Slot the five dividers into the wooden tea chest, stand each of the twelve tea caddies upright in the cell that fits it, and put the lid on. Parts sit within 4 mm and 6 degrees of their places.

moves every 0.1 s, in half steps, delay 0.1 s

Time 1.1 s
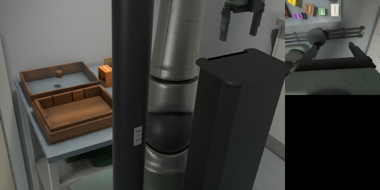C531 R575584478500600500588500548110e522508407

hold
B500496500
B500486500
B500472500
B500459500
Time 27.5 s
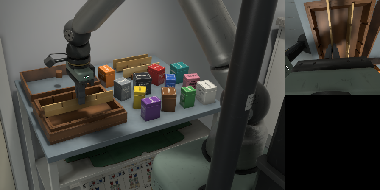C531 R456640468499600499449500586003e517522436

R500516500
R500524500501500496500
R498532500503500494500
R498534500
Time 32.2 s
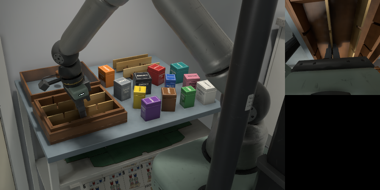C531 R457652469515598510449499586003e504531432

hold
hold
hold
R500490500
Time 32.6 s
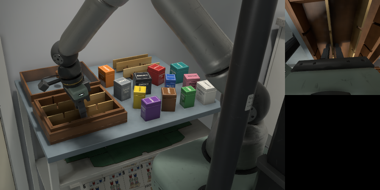C531 R457653469516598510449500586018e504531432

R500474500
R500458500
R500446500
R505450507
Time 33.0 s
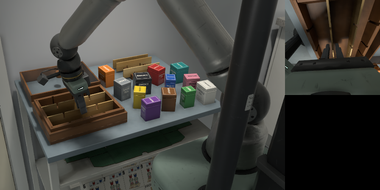C531 R457644469515598510449500586018e508527431

R510466520500500502500
R521480541497500504500
R534488559497500504500
R543492575497502504500
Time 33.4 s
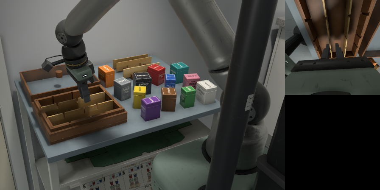C531 R461639477513599509449499586018e514524435

R545496584497502504500
R547498586497502504500
R547498586499500504500
R547500586499500504500
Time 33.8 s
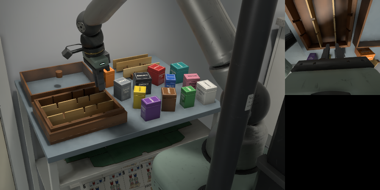C531 R472638496510599507450499587018e518524444

R547500586497502504500e513508539
R547500586497502504500
R547498586499500504500
R549498588499500504500
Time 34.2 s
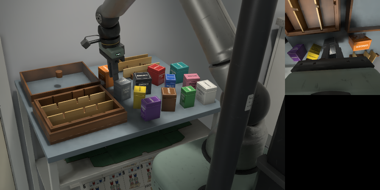C531 R482638515508600505451500587018e522526453

R549500586497502504500
R547500586497502504500
R547502586497500504500
R547500586499500504500
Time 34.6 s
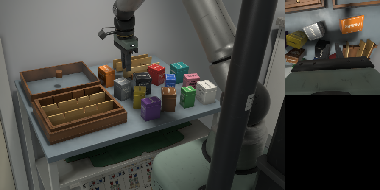C531 R493638534505600502451500587018e526531465

R547500586499502504500
R544502579499502504500
R538506568497500504500
R529510552497500504500e510528534
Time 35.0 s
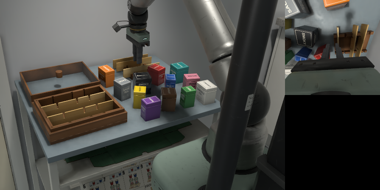C531 R503638551502600501452501588018e531538476

R520514536499502504500
R510520520
R504524509
R500520502
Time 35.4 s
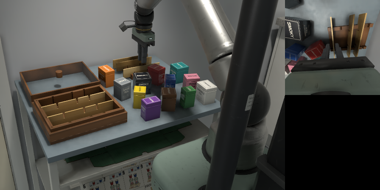C531 R506643557501600500453500588018e531542481

R500508500
hold
hold
hold
R500518500
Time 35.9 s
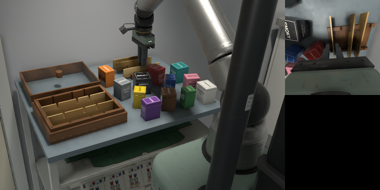C531 R506644557500600500453500588018e531542481

R500536502
R500536502
R498524502500498502500
R498514500
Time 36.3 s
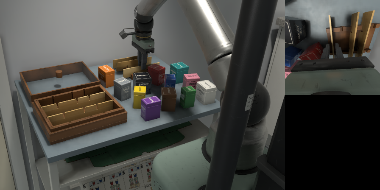C531 R506650557500600500452500588018e531545483

R500508500500500500500
hold
hold
R500500500500500500482
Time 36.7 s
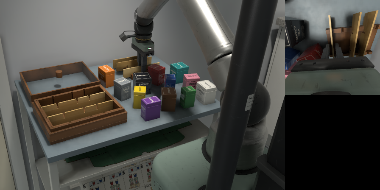C531 R506651557500600500452500588018e531546484

hold
hold
hold
hold
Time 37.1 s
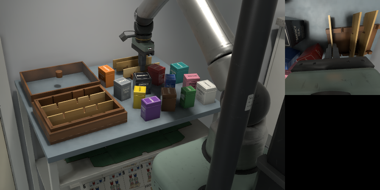C531 R506651557500600500452500588003e531546484

hold
R500484500
R500464500
R500442500
R498428500500502500500
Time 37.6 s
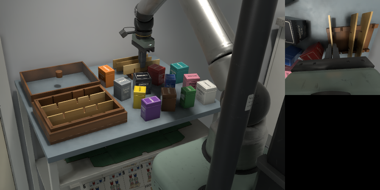C531 R506644557500600500452500588003e532542481

R494436489500510500500
R488456477500518500500
R479474461500526500500
R473482448500532500500
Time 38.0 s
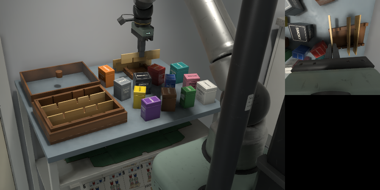C531 R503633552500600500464499593003e532536475

R467488439500536500500
R463492434500536500500e477474451
R464496432500536500500e477476449
R462496432500536500500e480478452
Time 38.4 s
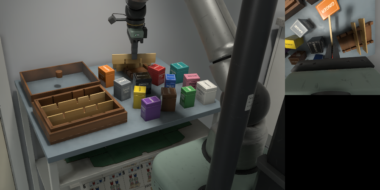C531 R495632538500600501491499600003e527530464

R463496434500536500500e484478454
R463496434500534502500e486480455
R464498432500534502500e488482455
R464498432500536500500
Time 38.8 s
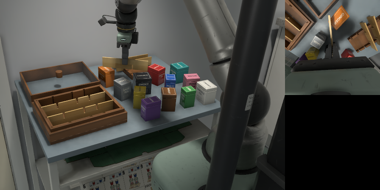C531 R487631523499600502518499598003e524525454

R464498432500536500500
R463498434500534502500
R463500434500536502500
R463500434498536500500
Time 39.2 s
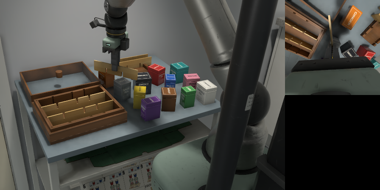C531 R479631508499600502544499590003e522522444

R464500432498536500500
R463500434500536502500
R464500432500534502500
R465502435500534500500
